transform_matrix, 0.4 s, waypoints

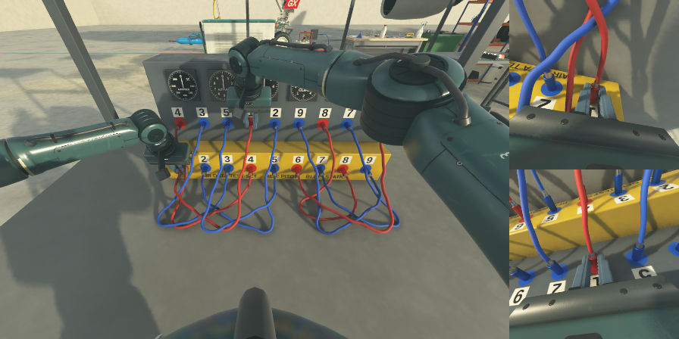R 649 12 183, 40 -2 -92, 2 100 -2, 14. L 583 237 57, 39 0 -92, 1 100 1, 14. Base. Head 0 40. Camera 106 -1 446, 78 0 -63, 0 -100 0
right matrix: -0.917 0.017 0.399 0.649 0.010 1.000 -0.021 0.012 -0.399 -0.016 -0.917 0.183; gripper: 0.014
left matrix: -0.919 0.014 0.394 0.583 0.015 1.000 -0.001 0.237 -0.394 0.006 -0.919 0.057; gripper: 0.014
base: 0.000 0.000 0.000
head: 0.001 0.691

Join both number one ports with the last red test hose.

right matrix: -0.897 0.013 0.441 0.652 0.011 1.000 -0.008 0.012 -0.441 -0.002 -0.897 0.183; gripper: 0.000
left matrix: -0.909 0.017 0.416 0.586 0.014 1.000 -0.010 0.236 -0.416 -0.003 -0.909 0.056; gripper: 0.001
head: 0.000 0.690
